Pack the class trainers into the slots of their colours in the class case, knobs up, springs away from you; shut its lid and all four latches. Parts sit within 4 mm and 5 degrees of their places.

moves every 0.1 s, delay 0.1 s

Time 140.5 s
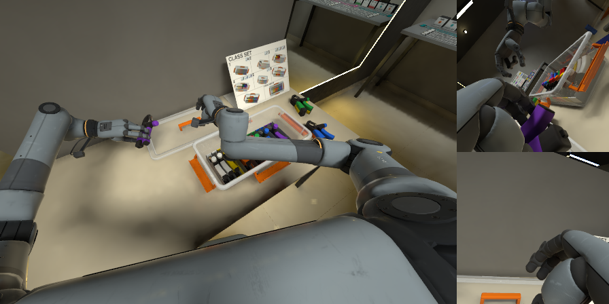C556 R472600356448578535506462592044t517516623i526577625m506577624r487541566e582592301 L418623349551579534415553504052t516488623i527417624m506421624r486458557e392591252

R459492510502513513500e450517507 L545488518506510490500
R470503511502507508500e464510503 L537490514505508492500
R482509509501503504500e481505501 L526493509503505495500
R492508505 L514496504502502498500
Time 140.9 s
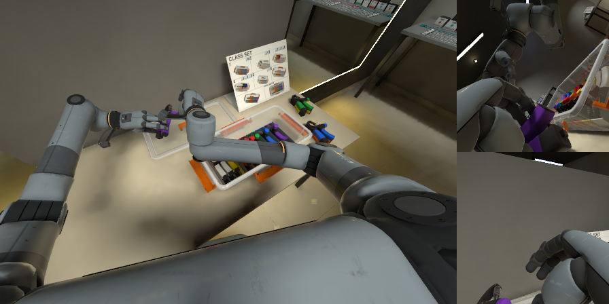C556 R458599361443569544524463590044t517516623i526577625m506577624r487541566e566597303 L435619355564570532423562518052t516488623i527417624m506421624r486458557e399592261

R497504502 L505497501
hold
hold
L500500500
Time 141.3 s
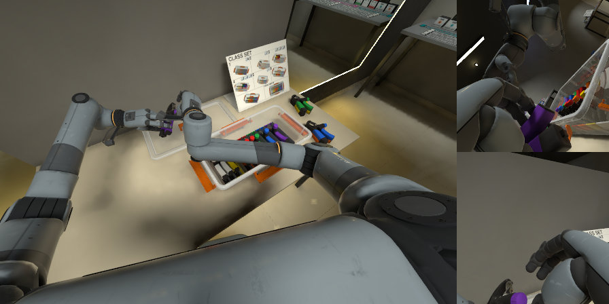C556 R457600362443569544524463590044t517516623i526577625m506577624r487541566e565597303 L436619356564569533424562519052t516488623i527417624m506421624r486458557e400592262

R500503501t500505500i499494499m500496500
R497508505501502500500
R492514509501503499500i499494500m500496500
R488518511501503499500t500504500i500496500m500496500
